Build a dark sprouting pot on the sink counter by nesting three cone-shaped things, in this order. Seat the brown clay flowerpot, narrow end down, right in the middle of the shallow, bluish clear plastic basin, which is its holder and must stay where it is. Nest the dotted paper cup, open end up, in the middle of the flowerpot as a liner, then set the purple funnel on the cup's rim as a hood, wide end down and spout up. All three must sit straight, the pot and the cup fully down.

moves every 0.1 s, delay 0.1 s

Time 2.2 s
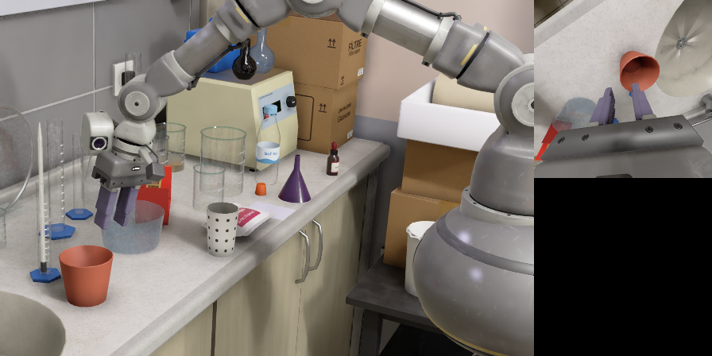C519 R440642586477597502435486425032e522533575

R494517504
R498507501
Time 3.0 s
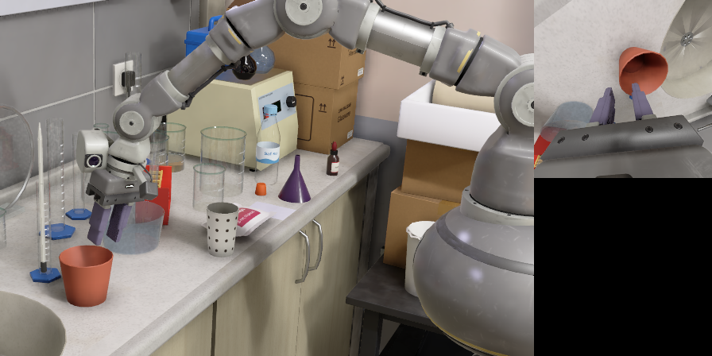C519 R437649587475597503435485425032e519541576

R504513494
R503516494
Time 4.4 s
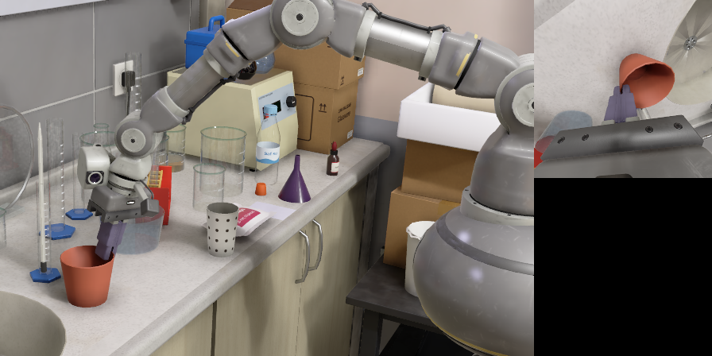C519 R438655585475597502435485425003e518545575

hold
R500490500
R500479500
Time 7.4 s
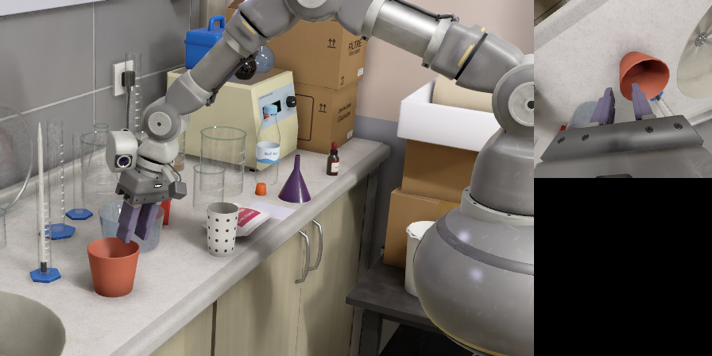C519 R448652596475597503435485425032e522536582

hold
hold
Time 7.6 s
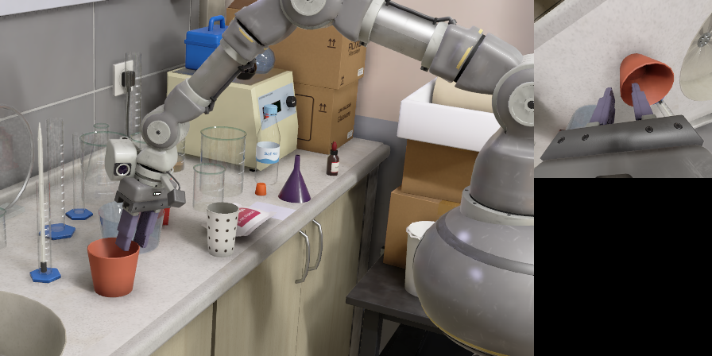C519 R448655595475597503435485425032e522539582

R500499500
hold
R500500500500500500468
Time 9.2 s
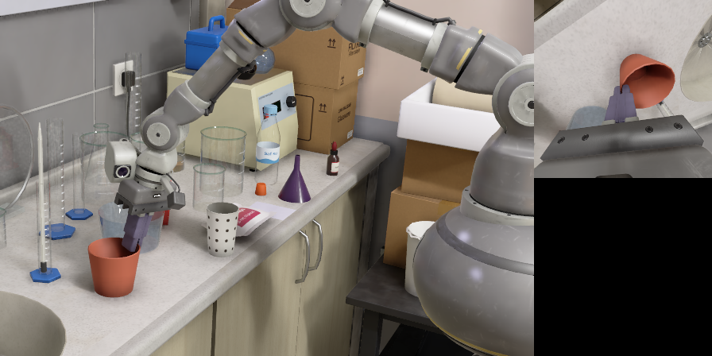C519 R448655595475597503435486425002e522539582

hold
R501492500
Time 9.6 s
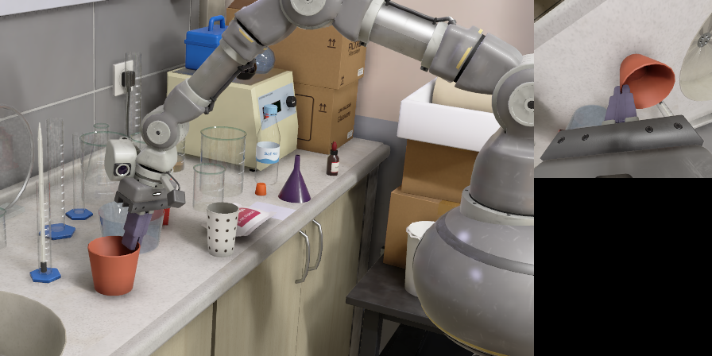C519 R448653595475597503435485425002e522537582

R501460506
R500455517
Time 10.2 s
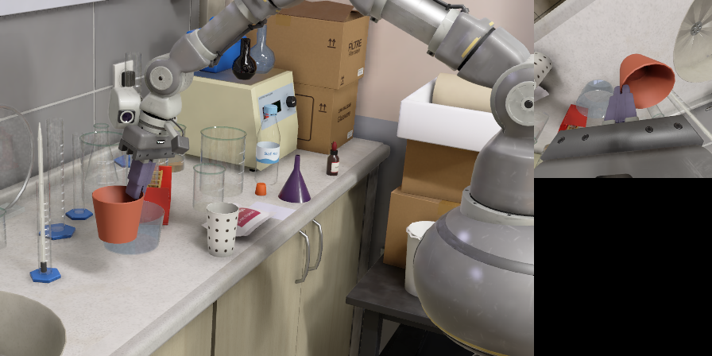C519 R448632610475597503435486425002e529527589

R500494557
R500498557
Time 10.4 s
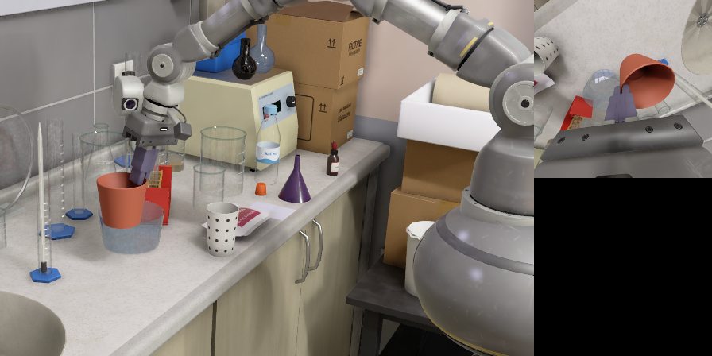C519 R448631618475597503435486425002e530528592

R500501556
R500502551
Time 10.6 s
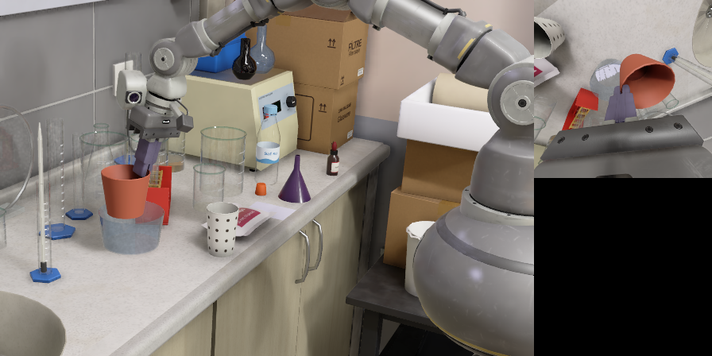C519 R448631631476597502435485425002e532535600

R500503544
R500504531
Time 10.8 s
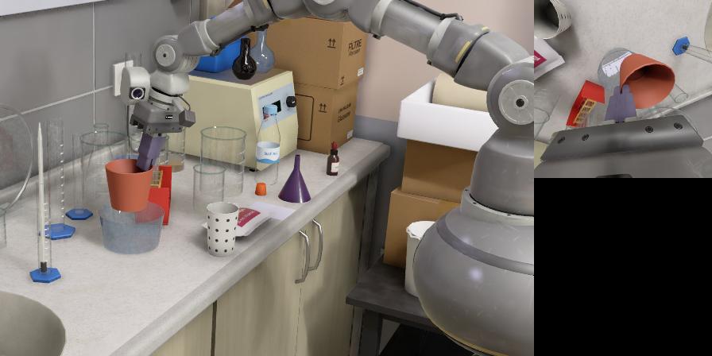C519 R449631638475597502435485425002e532538602

R500505520
R500504510
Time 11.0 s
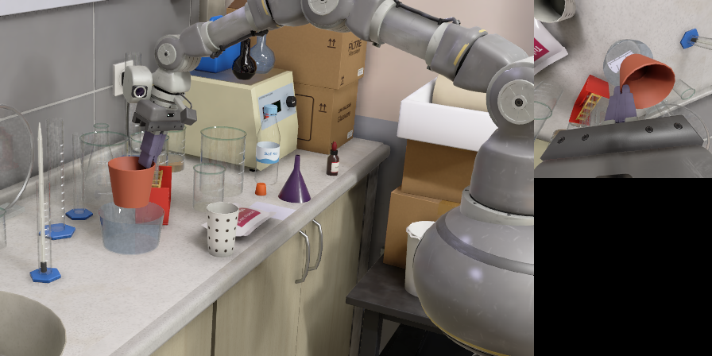C519 R449633645475597503435485425002e532544606

hold
hold
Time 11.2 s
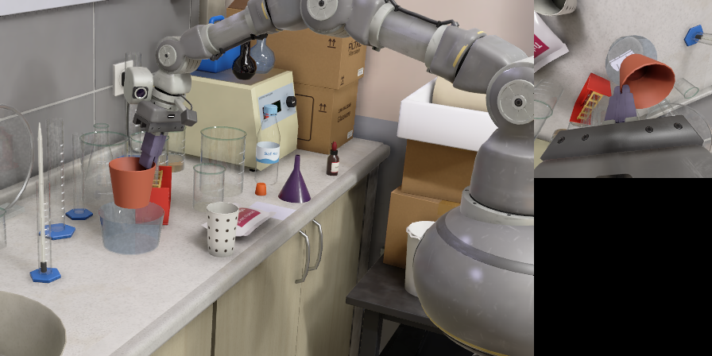C519 R449633646475597503435485425002e532545606

hold
R500499499
hold
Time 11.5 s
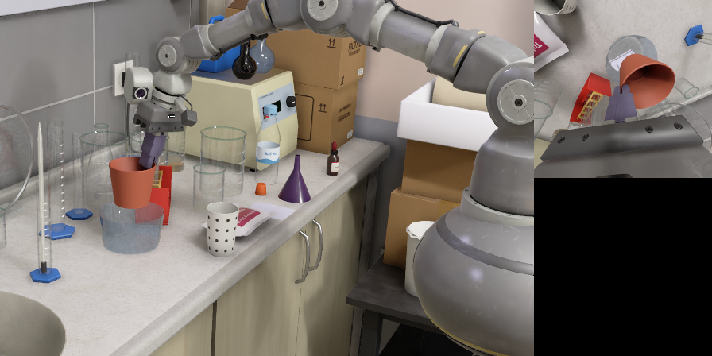C519 R449633646475597503435486425002e532545606

hold
R500508500
R499519500
R499533500
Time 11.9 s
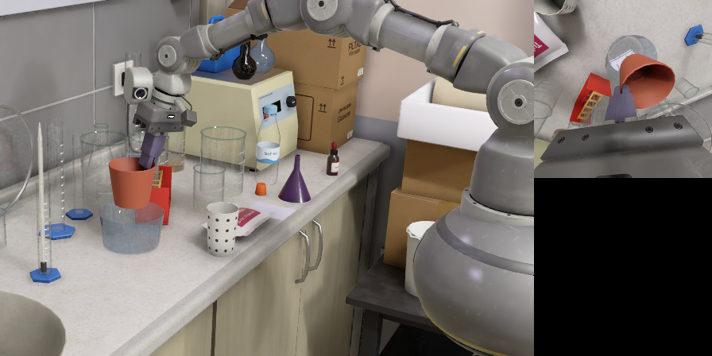C519 R449635646475597503435486425002e532547607

R499539500500500500500
R501539500
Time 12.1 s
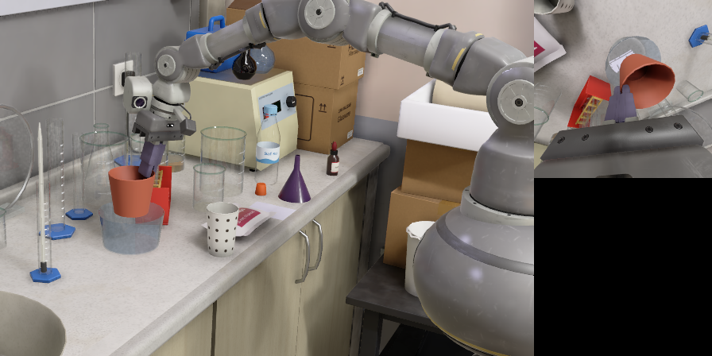C519 R448640646475597503435486425002e531550607

R501532500
R501522500
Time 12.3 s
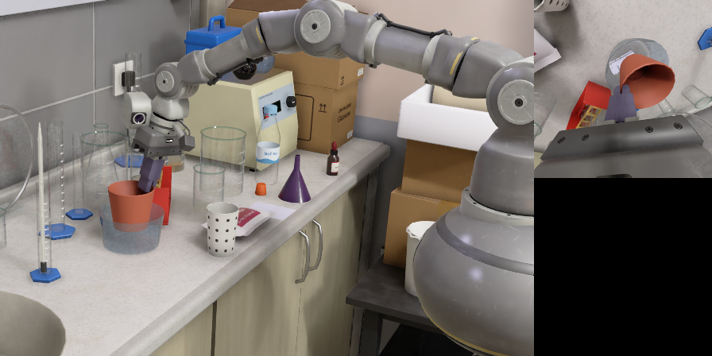C519 R448648646476597503435486425002e530556607

R500514500
R500506500
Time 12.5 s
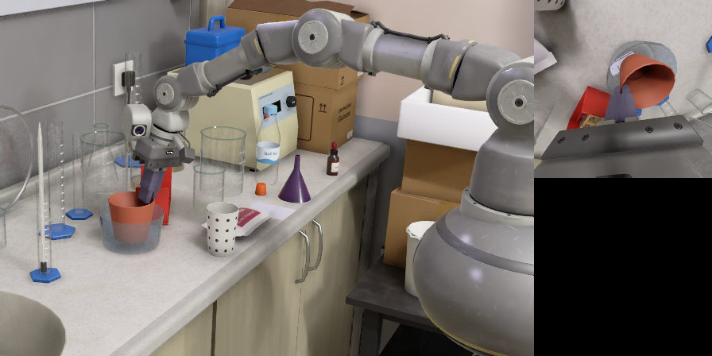C519 R448653646475597503435486425002e530560607

hold
hold
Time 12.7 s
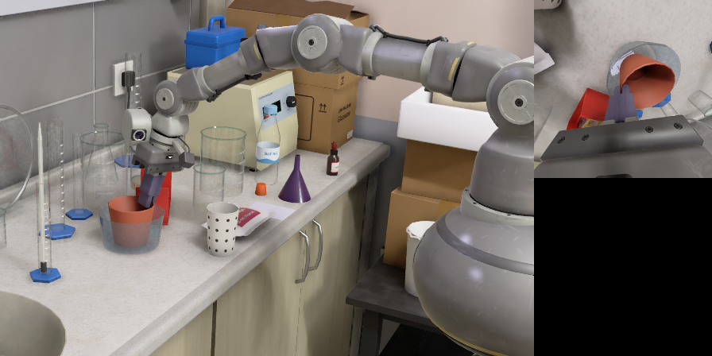C519 R448655646475597503435486425002e530561607

hold
R500500500500500499511
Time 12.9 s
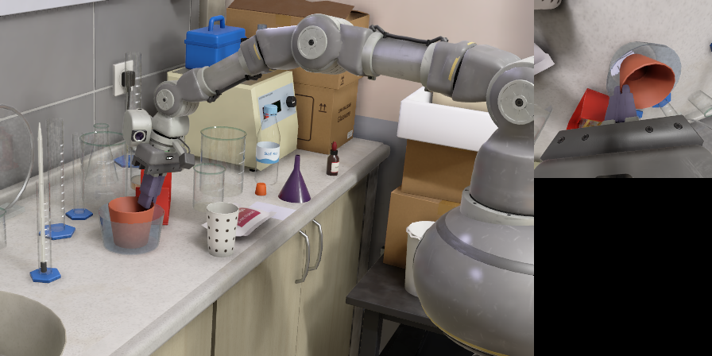C519 R448654646475597503435486425002e530561607

hold
hold
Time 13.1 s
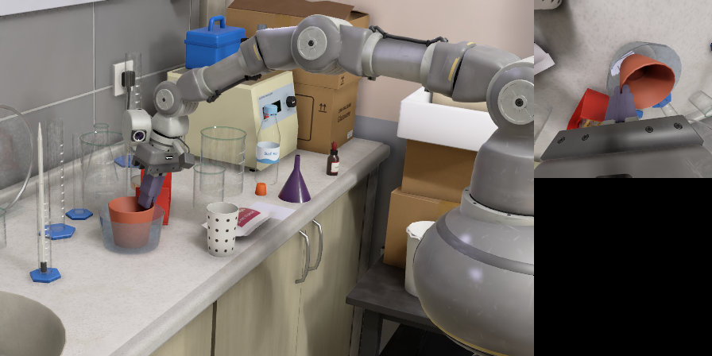C519 R448654646476597503435486425002e529561607

hold
hold
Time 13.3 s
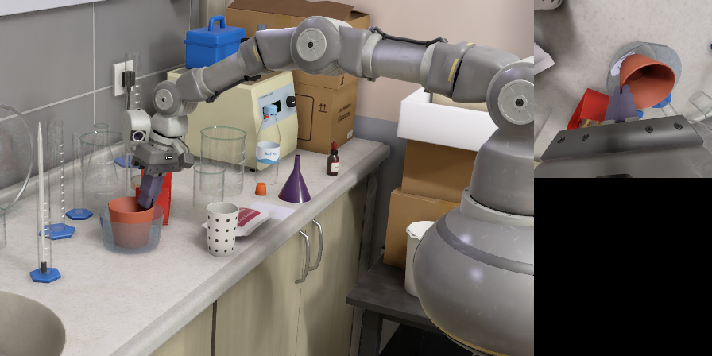C519 R448655646476597503435486425013e529562607

hold
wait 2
R501490501
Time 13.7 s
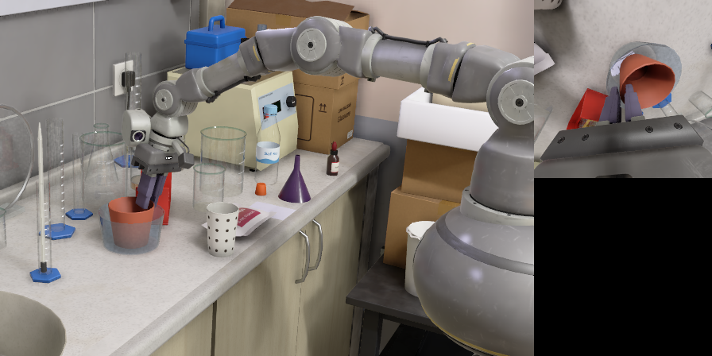C519 R448655646476597503435486425013e529562607

R504480502501500500540
R513468500502500500540
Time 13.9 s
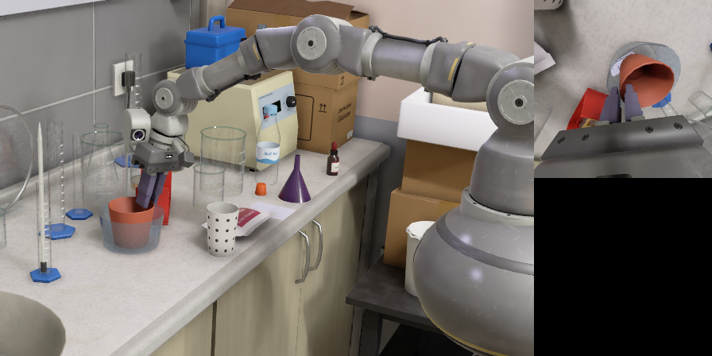C519 R448653646476597503435486425013e529561607

R525465496504500500540
R539470491505500499540
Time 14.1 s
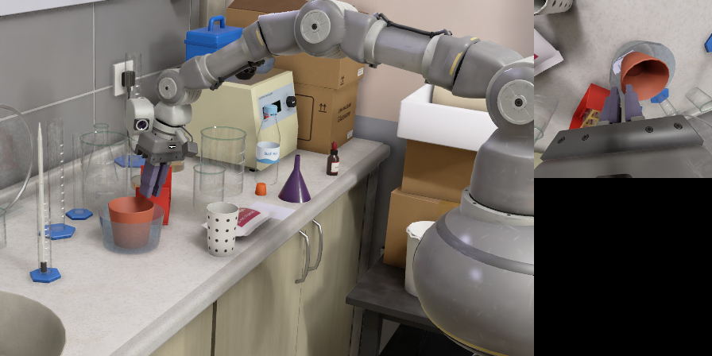C519 R451647646476597505435487425013e530554607

R550480486507500498540
R556490482507500497540
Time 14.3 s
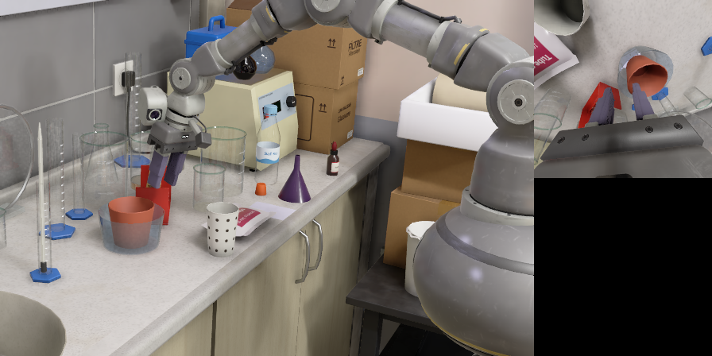C519 R461641643476597510435492425053e535534605

R556496481507500498525
R554501482505500498500
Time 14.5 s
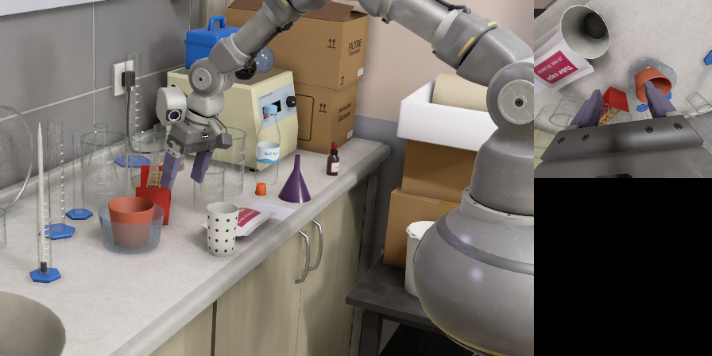C519 R471640640477596515435496424078e538525601

R549504483504500498500
R536506487
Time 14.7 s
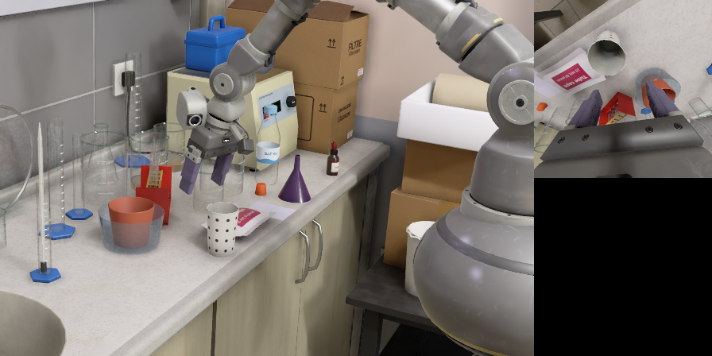C519 R479640637478596517435498424078e539521600

R524507491
R512505496
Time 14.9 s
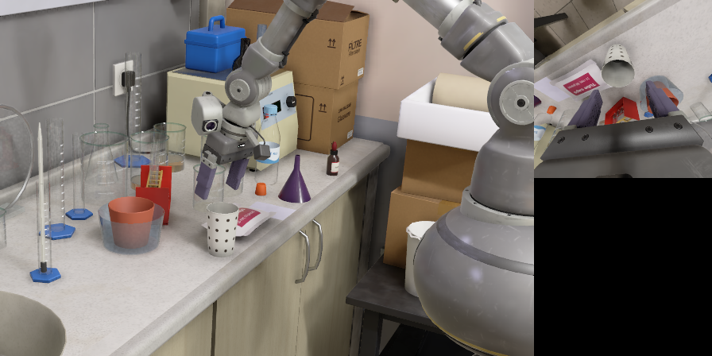C519 R486641635478596518435499424078e541517597

R505503498
hold
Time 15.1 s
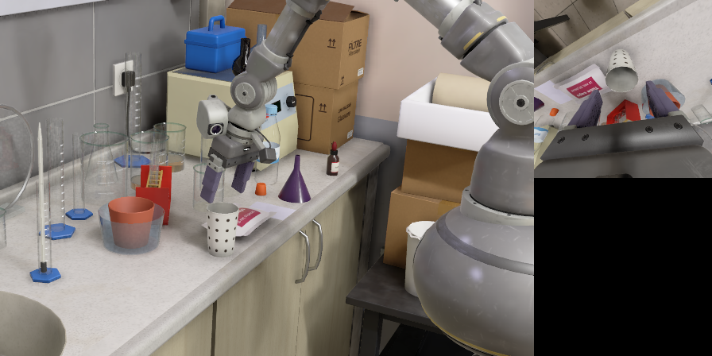C519 R487642634479596518435500424078e541517597

hold
hold
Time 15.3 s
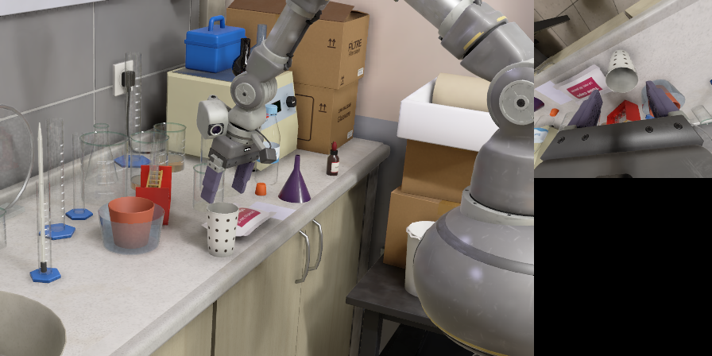C519 R487642634479596518435500424078e541517597

R500510500
R500520500
R500525500
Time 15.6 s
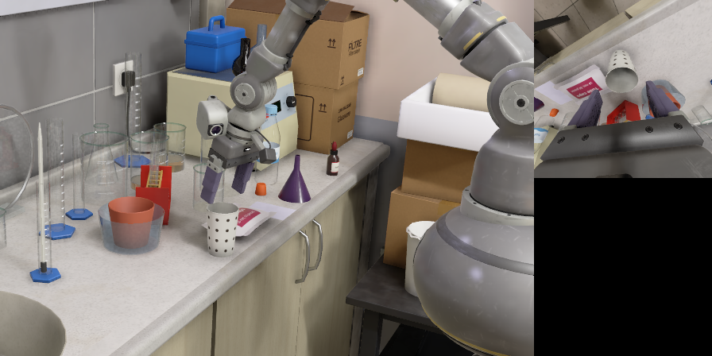C519 R487644634479596518435500424078e539519598

R500521500
R501512500
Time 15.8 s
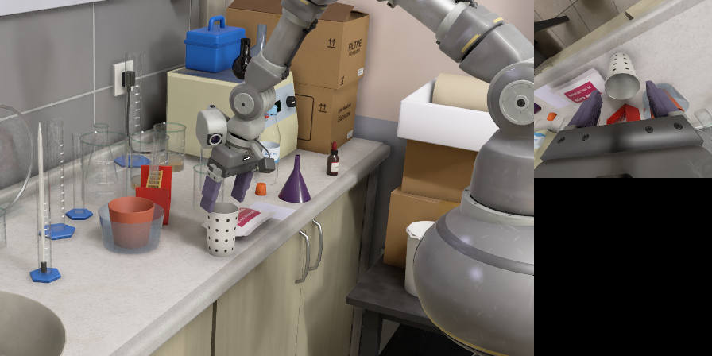C519 R487648634479596518435500424078e538521598

R501505500
R500500500
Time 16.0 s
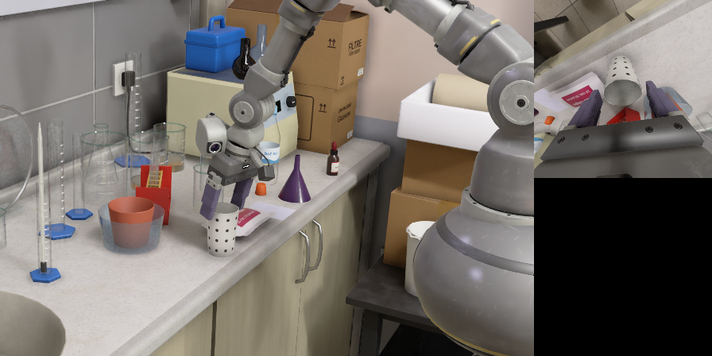C519 R487651634479596518435500424078e537523599

hold
hold
R500499500500500500497
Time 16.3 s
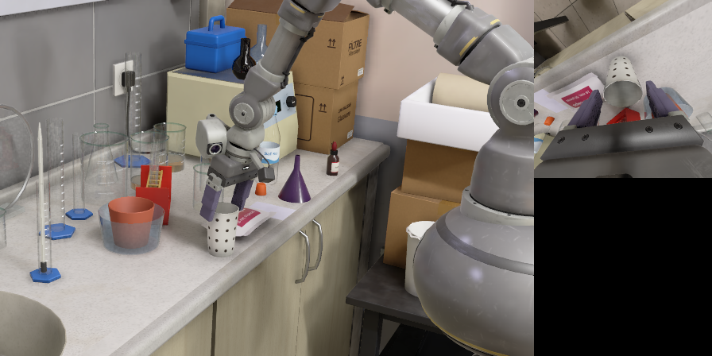C519 R487651634479596518435500424078e537523599

R500499500500500500496
hold
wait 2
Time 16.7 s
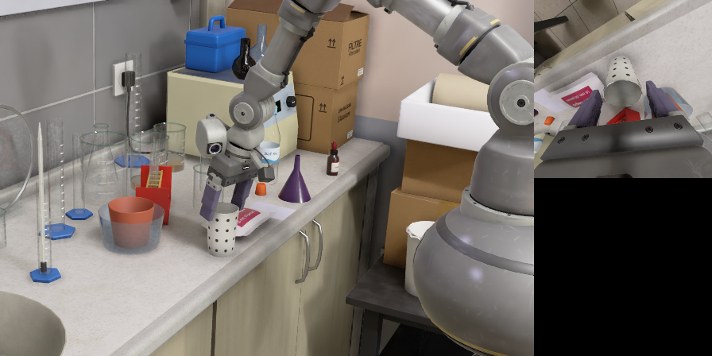C519 R487651634479596518435500424074e537523599

R501500500500500500497
hold
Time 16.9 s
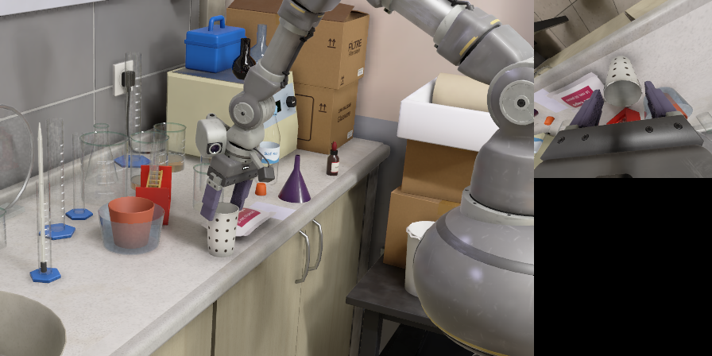C519 R487651634479596518435500424071e537523599

R500500500500500500497
hold
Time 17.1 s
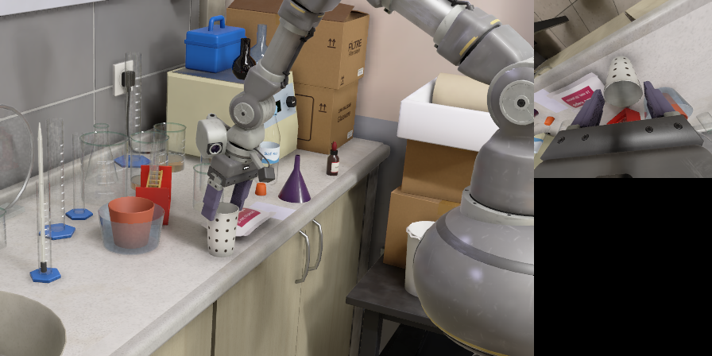C519 R487651634479596518435500424068e537523599

R500500500500500500497
hold
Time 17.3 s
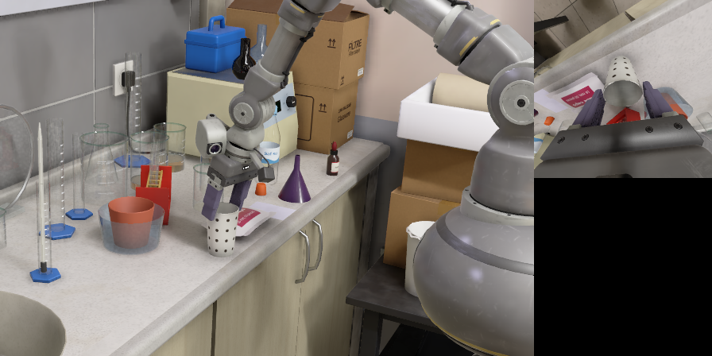C519 R487651634479596518435500424065e537523599

R501499500500500500497
hold
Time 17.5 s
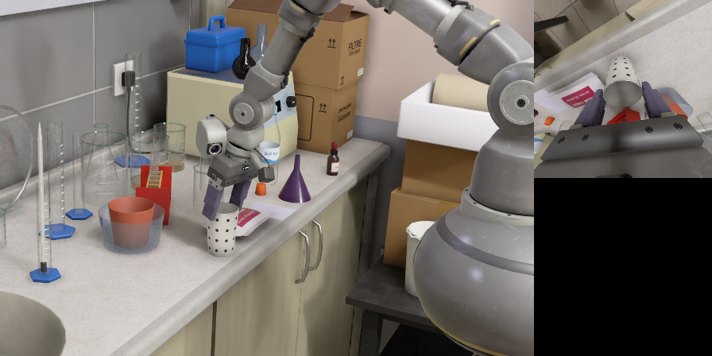C519 R487651634479596518435500424062e537523599

R500499500500500500497
hold
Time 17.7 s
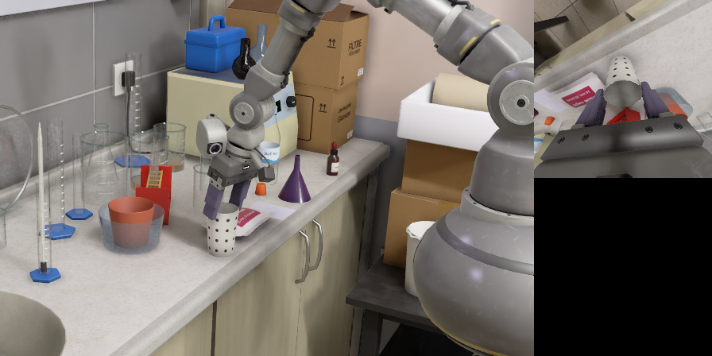C519 R487651634479596518435500424060e537523599

hold
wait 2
R500490499500500500497
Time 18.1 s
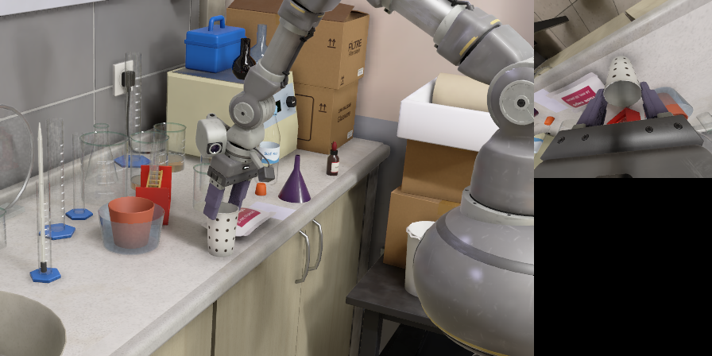C519 R487651634479596518435500424059e537523599

R500479499500500500496
R497463500500500500509
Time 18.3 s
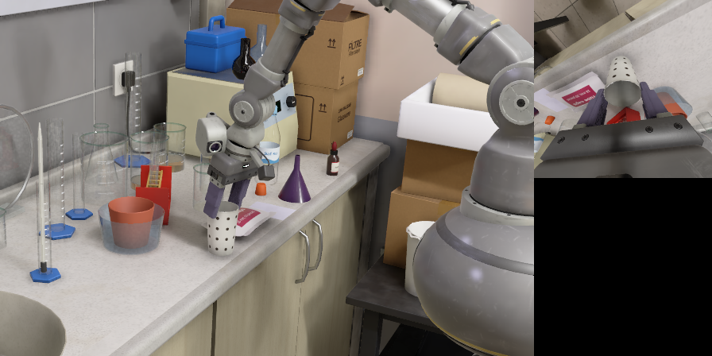C519 R487648634479596518435500424057e538521598

R493454501500500500497
R481449502500500500496
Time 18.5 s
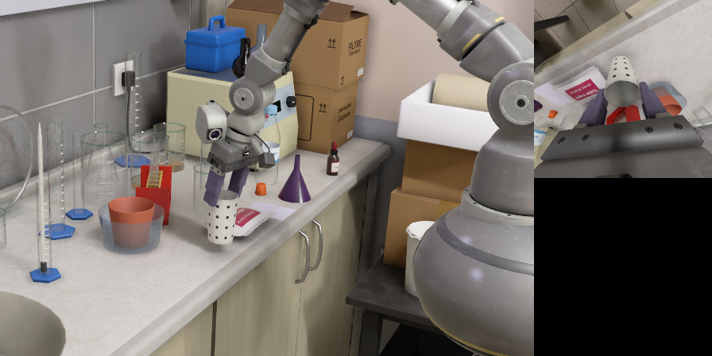C519 R487642634479596518435500424057e539518598

R468451502500500500509e507486493
R454462503
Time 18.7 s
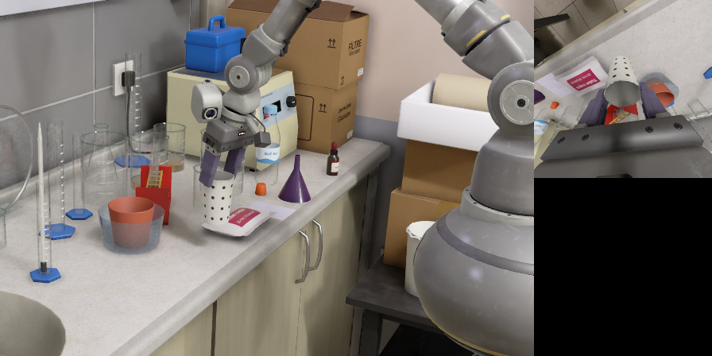C519 R481630635479596518435500424057e543512595

R445475505
R439489505
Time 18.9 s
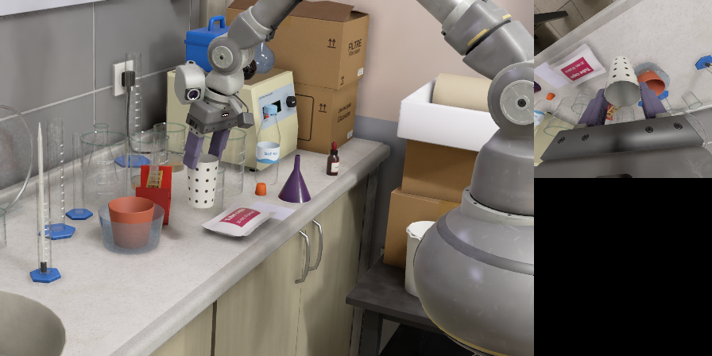C519 R471625636480596518435500424056e540515594

R437497506
R440502505
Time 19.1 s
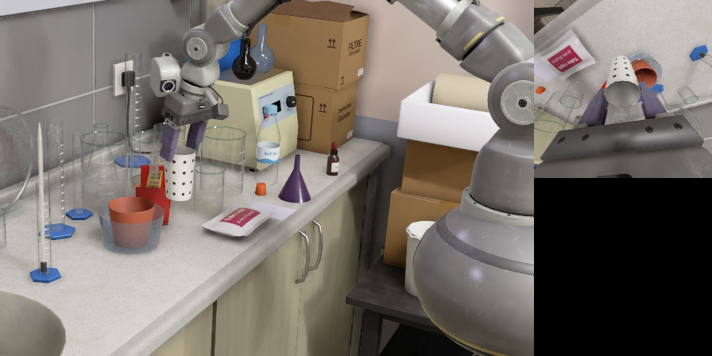C519 R462624637480596517435500424056e538518594

R447504505
R461506503
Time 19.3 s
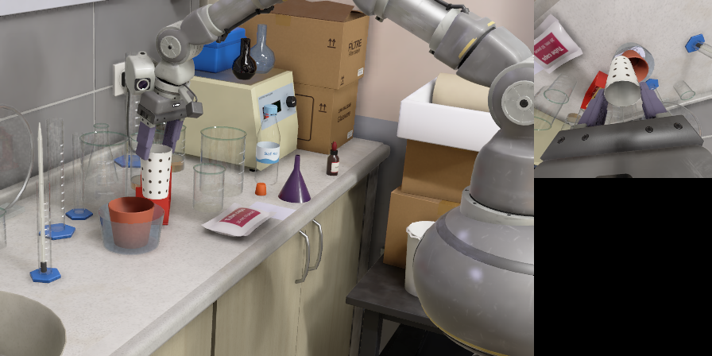C519 R449624638480596517435500424057e530532595

R475507502
R488505501
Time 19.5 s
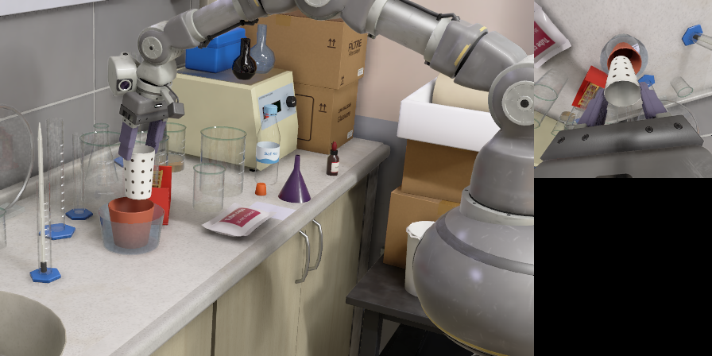C519 R444625638480596518435500424057e528536595

hold
hold
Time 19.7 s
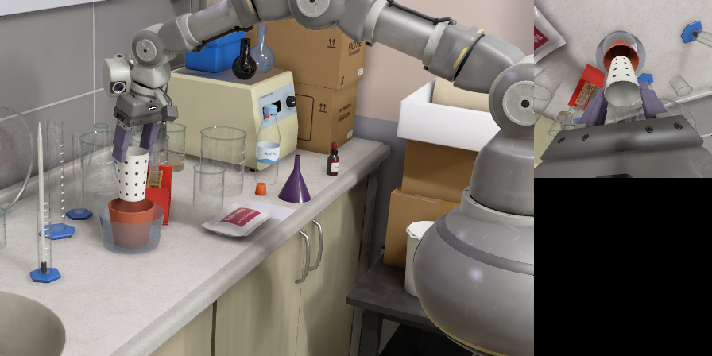C519 R442626638479596518435500424057e526540595

hold
hold
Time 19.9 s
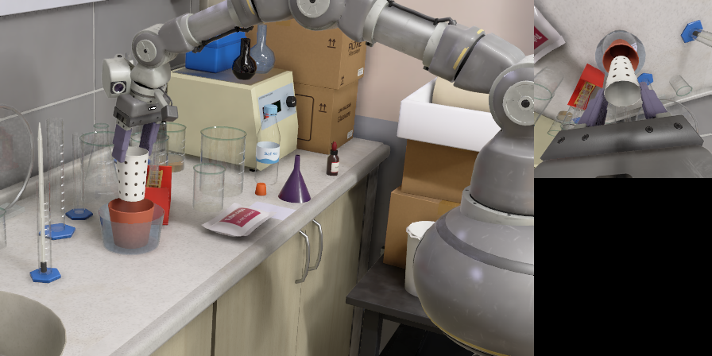C519 R442626638479596518435500424057e526540595

R500510500
R500521500
R500536500
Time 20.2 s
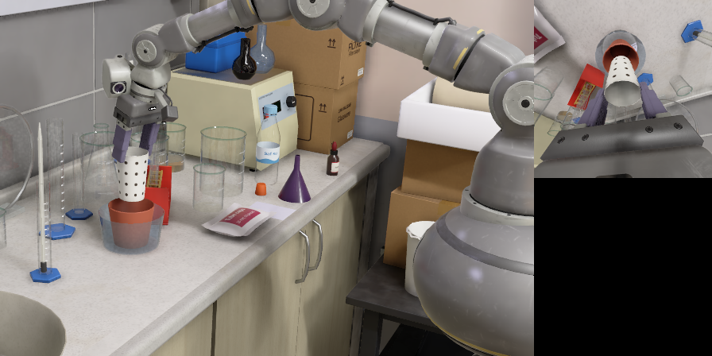C519 R442627639479596518435500424057e526541595

R499543500501500500500
R500543500
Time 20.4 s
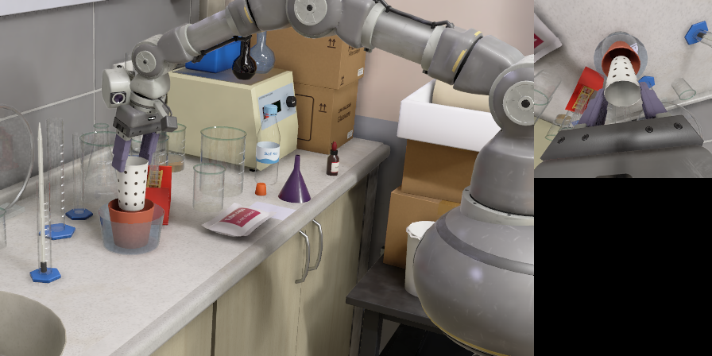C519 R442633639479596518435500424057e525545595

R500536500
R501525500
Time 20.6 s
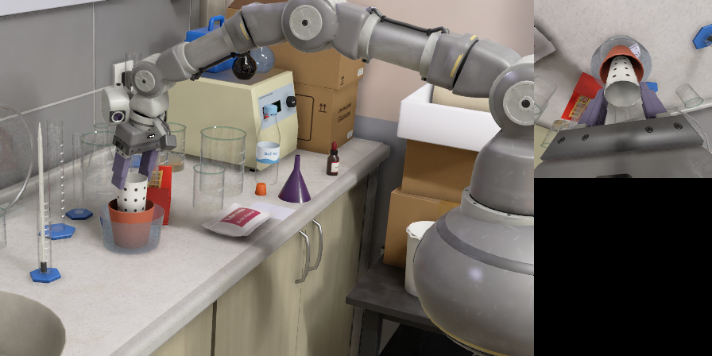C519 R442642639479596518435500424057e524551595

R501516500
hold
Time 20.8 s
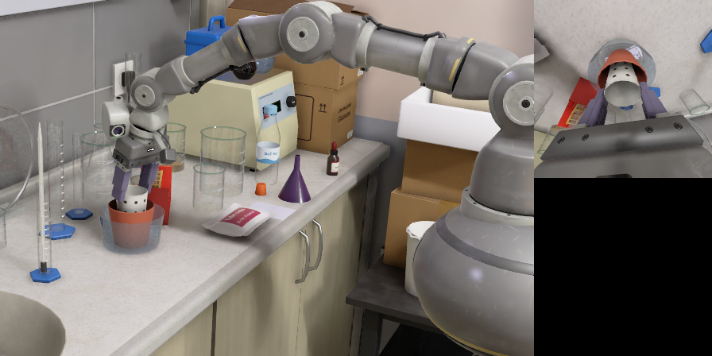C519 R442648639479596519435500424057e523556595

R500502500
hold
